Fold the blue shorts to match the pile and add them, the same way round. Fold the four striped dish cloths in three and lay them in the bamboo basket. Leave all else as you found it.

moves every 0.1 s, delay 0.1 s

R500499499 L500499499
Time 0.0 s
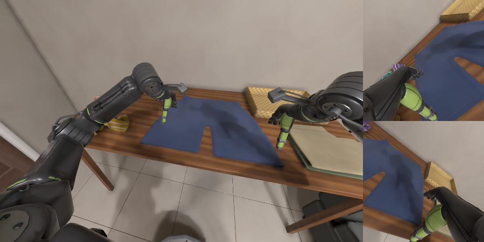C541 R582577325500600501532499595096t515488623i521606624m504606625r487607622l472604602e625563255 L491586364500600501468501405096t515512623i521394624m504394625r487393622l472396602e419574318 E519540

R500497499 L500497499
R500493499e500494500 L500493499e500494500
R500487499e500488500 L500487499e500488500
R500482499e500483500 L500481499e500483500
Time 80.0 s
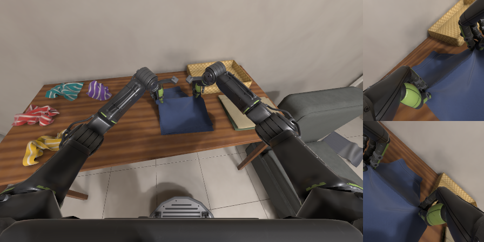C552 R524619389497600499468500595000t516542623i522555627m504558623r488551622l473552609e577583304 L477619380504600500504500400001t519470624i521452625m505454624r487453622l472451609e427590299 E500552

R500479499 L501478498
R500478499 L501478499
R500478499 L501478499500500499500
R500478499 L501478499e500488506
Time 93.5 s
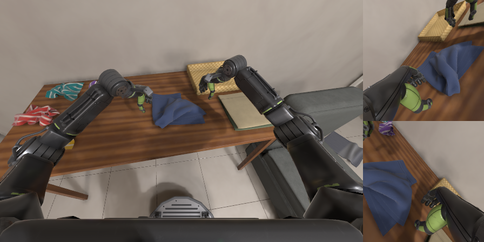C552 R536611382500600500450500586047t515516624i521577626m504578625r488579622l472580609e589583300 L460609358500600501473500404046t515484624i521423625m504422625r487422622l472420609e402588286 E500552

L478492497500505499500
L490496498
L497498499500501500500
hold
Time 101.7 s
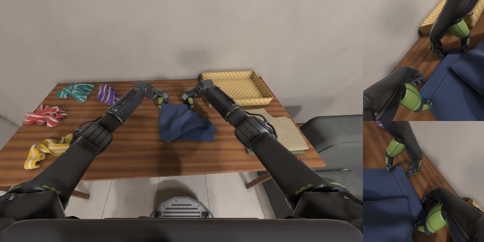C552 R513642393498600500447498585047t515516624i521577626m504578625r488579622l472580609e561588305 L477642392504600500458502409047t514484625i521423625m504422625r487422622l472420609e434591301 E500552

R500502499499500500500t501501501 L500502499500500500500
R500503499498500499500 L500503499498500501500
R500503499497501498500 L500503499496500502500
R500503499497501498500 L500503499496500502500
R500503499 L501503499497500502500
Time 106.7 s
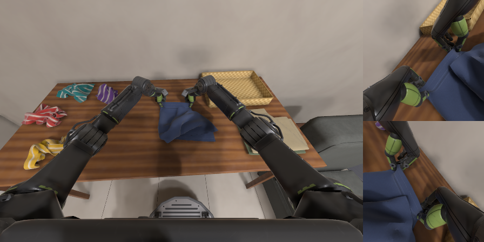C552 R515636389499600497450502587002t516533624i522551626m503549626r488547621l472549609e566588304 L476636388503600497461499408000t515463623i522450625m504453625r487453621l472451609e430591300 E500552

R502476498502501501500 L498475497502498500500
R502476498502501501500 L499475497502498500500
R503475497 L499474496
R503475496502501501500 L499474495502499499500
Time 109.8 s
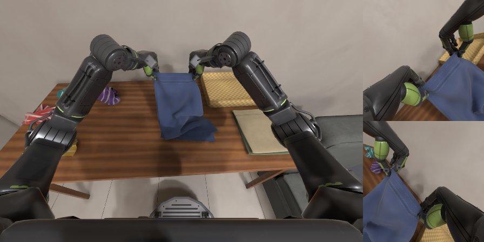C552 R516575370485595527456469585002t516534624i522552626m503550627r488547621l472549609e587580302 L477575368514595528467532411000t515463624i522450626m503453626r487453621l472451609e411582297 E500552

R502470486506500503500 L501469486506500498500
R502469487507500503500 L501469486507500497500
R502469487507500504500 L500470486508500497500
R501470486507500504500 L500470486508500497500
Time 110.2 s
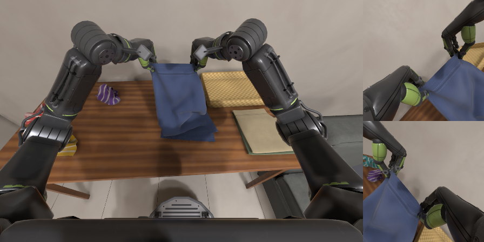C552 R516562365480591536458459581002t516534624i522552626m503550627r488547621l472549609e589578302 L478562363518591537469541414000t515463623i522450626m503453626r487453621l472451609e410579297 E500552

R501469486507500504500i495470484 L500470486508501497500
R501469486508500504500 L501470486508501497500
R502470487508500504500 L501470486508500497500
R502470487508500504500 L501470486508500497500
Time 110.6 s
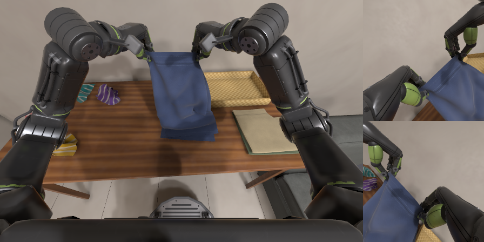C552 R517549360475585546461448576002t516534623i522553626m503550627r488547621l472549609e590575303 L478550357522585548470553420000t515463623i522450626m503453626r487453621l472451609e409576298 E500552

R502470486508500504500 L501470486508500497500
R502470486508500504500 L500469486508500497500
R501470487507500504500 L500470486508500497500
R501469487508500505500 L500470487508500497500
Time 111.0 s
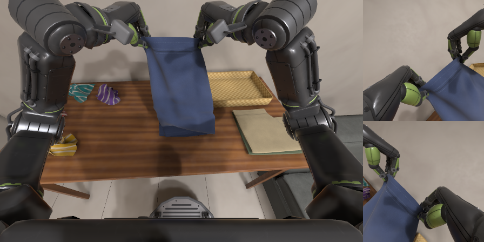C552 R517537355470578555464437569002t516535623i522553626m503551627r488547621l472549609e591572304 L478537352525578558473563427000t515462623i522450626m503453626r487453621l472451609e409572299 E500552

R501471487508499504500m503483490e501490502 L500471487508500497500
R502473488507499504500e504489501 L500473488508500497500
R502479491505500503500e501492501 L500479490506500497500e498491501
R501486494503500502500 L500486493
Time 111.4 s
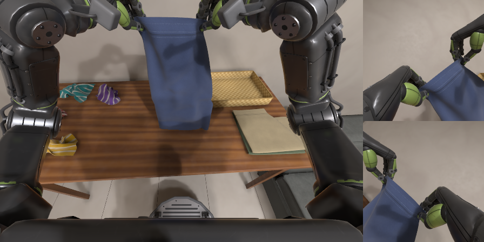C552 R517524350465569563468428562002t516535623i522553626m503551627r488547621l472549609e591567305 L478525348528569566476572435000t515462623i522450626m503453626r487453621l472451609e409567301 E500552

R500493496502500501500 L500493497501500499500
L500497499501500500500
L500499499
R501499499
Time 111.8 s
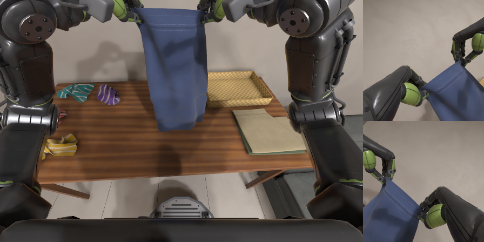C552 R517521349464567565469426559002t516535623i522553626m503551627r488547621l472549609e591566305 L478521346529567569477574437000t515462623i522450626m503453626r487453621l472451609e409565301 E500552

hold
hold
hold
hold
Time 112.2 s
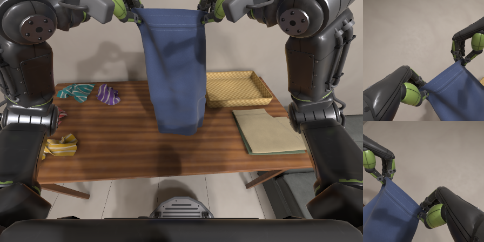C552 R517521349464567565469426559002t516535623i522553626m503551627r488547621l472549609e591566305 L478521346529567569477575437000t515462623i522450626m503453626r487453621l472451609e409565301 E500552

hold
hold
hold
hold
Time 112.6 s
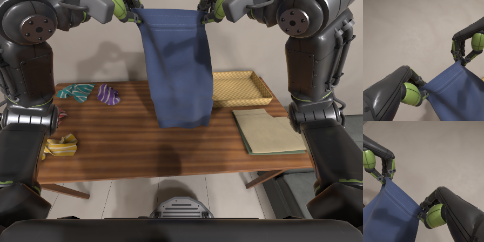C552 R517521349464567565469426559002t516535623i522553626m503551627r488547621l472549609e591566305 L478521346529567569477575437000t515462623i522450626m503453626r487453621l472451609e409565301 E500552

hold
hold
hold
hold
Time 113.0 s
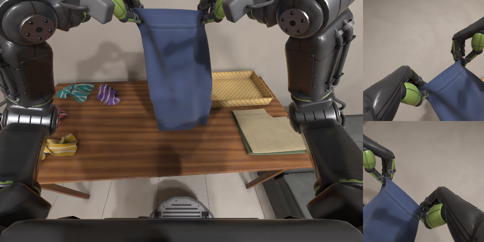C552 R517521349464567565469426559002t516535623i522553626m503551627r488547621l472549609e591566305 L478521346529567569477575437000t515462623i522450626m503453626r487453621l472451609e409565301 E500552

R500497502 L500497502
R500496507 L500496507
R499494515500501500500 L499494515
R499491522 L499492522500499500500
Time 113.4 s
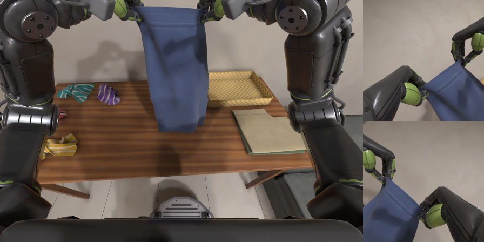C552 R517521351464567565469426559002t516535623i522553626m503551627r488547621l472549609e591566305 L478521348529567569477574437000t515462623i522450626m503453626r487453621l472451609e409565302 E500552

R498490525500501500500 L498490526
R498490526 L498490526
R498490526501501501500 L499490526501499500500
R498489525501501501500 L499490526
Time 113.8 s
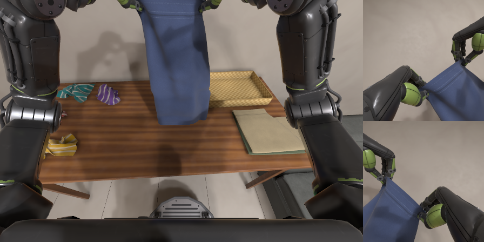C552 R516517361465568565470426560002t516535623i522553626m503551627r488547621l472549609e587563307 L478517359528567568477574437000t515462623i522450626m503452626r487453621l472451609e412563303 E500552

R499490525501501500500 L499489525500499499500
R499491523501501500500 L499490523500499499500
R499493517 L499493517
R499494510 L500495509
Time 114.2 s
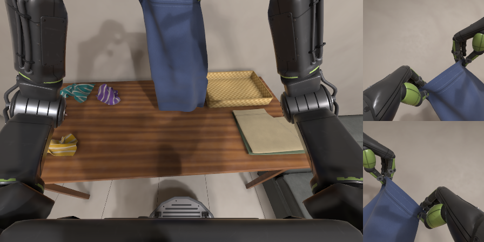C552 R516514373466567566471426560002t516535623i522553626m503551627r488547621l472549609e583560309 L477514371528567569479574436000t515462623i522450626m503452626r487453621l472451609e415560305 E500552

R500496503 L500496503
hold
hold
hold
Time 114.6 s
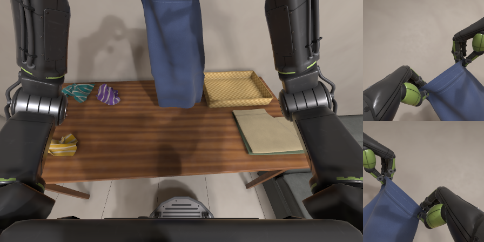C552 R515513376466567566471426560002t516535623i522553626m503551627r488547621l472549609e582559309 L477512373528567569479574436000t515462623i522450626m503452626r487453621l472451609e416559306 E500552

hold
B500498500
B499492500
B497483501
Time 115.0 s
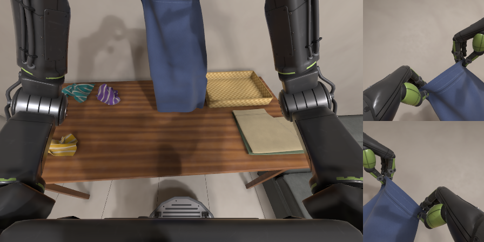C552 R515513376466567566471426560002t516535623i522553626m503551627r488547621l472549609e582559309 L477513374528567569479574436000t515462623i522450626m503452626r487453621l472451609e417559306 E500552

B495473501
R507498497500501501500 B493464501
B492456501
B491450502
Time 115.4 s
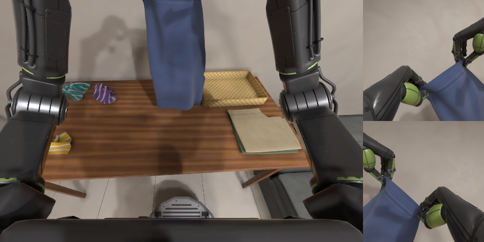C552 R516513376467567566471426561002t516535623i522553626m503551627r488547621l472549609e584559309 L478513373528567569479574436000t515462623i522450626m503452626r487453621l472451609e418559306 E500552

B490444502
B489439502
B489437503
B489436503
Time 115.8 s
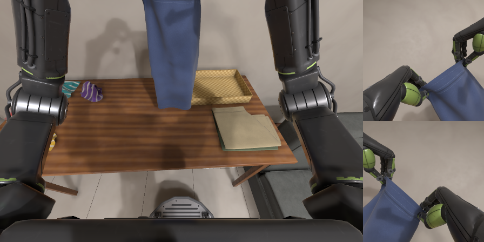C552 R516513376467567566472426561002t516535623i522553626m503551627r488547621l472549609e583559309 L477513373528567569479574436000t515462623i522450626m503452626r487453621l472451609e417559306 E500552

R501498499 B489436502
B489437502
B489440502
B490444502
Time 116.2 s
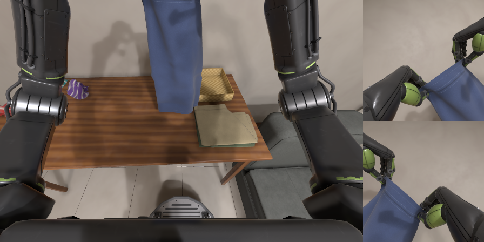C552 R515513376466567566472426561002t516535623i522553626m503551627r488547621l472549609e581559310 L477512374528567569479574436000t515462623i522450626m503452626r487453621l472451609e416559306 E500552

B491451502
B493458502
B494466501
B495475501
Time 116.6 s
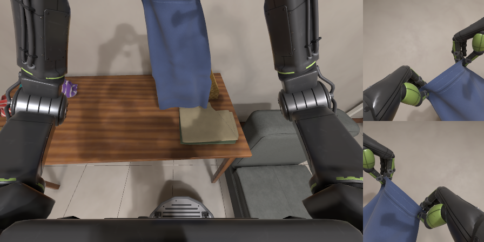C552 R515513376466567566472426561002t516535623i522553626m503551627r488547621l472549609e580559310 L477512374527567569479574437000t515462623i522450626m503452626r487453621l472451609e415559306 E500552

B497484501
hold
hold
hold
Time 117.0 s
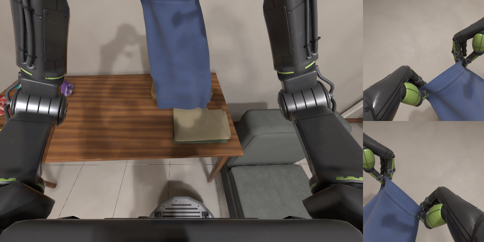C552 R515513376466567566472426561002t516535623i522553626m503551627r488547621l472549609e580559310 L476512374527567569479574437000t515462623i522450626m503452626r487453621l472451609e415560306 E500552

B500500500
hold
hold
hold
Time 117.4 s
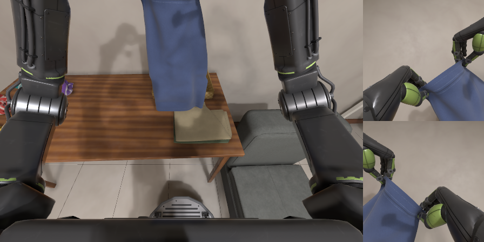C552 R515513376467567566471426561002t516535623i522553626m503551627r488547621l472549609e582559309 L477513374528567569479574436000t515462623i522450626m503452626r487453621l472451609e417559306 E500552

hold
hold
hold
hold
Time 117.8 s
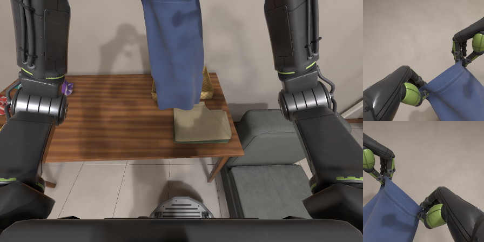C552 R515513376467567566472426561002t516535623i522553626m503551627r488547621l472549609e582559310 L477513373528567569479574436000t515462623i522450626m503452626r487453621l472451609e416559306 E500552

hold
hold
hold
hold
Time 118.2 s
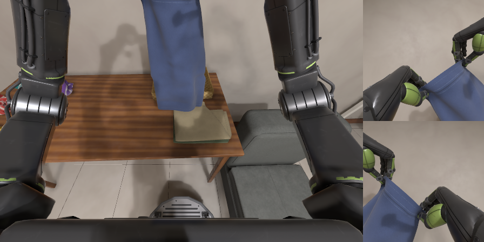C552 R515513376467567566472426561002t516535623i522553626m503551627r488547621l472549609e582559310 L477513373528567569479574436000t515462623i522450626m503452626r487453621l472451609e416559306 E500552

hold
hold
hold
hold
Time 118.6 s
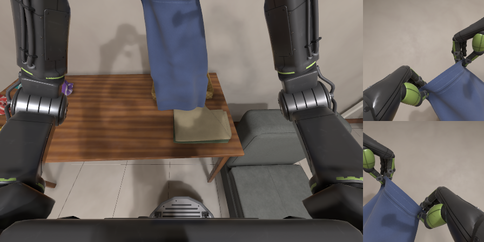C552 R515513376467567566472426561002t516535623i522553626m503551627r488547621l472549609e582559310 L477513373528567569479574436000t515462623i522450626m503452626r487453621l472451609e416559306 E500552

hold
hold
hold
hold
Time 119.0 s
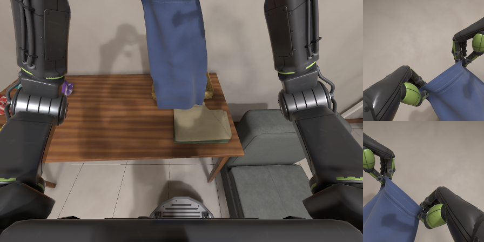C552 R515513376467567566472426561002t516535623i522553626m503551627r488547621l472549609e582559310 L477513373528567569479574436000t515462623i522450626m503452626r487453621l472451609e416559306 E500552

hold
hold
hold
hold
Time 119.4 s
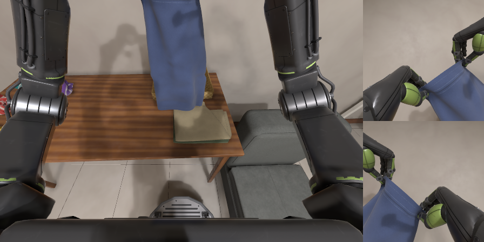C552 R515513376467567566472426561002t516535623i522553626m503551627r488547621l472549609e582559310 L477513373528567569479574436000t515462623i522450626m503452626r487453621l472451609e416559306 E500552

hold
hold
hold
hold
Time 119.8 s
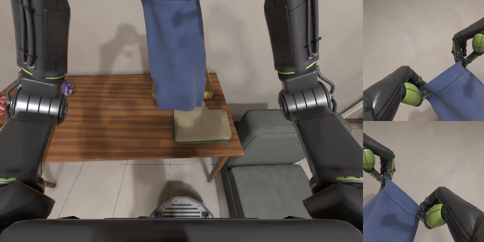C552 R515513376467567566472426561002t516535623i522553626m503551627r488547621l472549609e582559310 L477513373528567569479574436000t515462623i522450626m503452626r487453621l472451609e416559306 E500552

hold
hold
hold
hold
